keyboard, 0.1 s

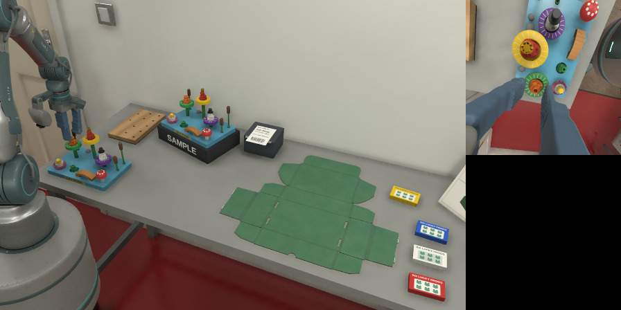R -580 786 1241, -4 100 -6, -44 -7 -89, 33. Base. Camera 901, 0 57 82, 100 1 0

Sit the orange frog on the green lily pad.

> d2 r19 w3 i1
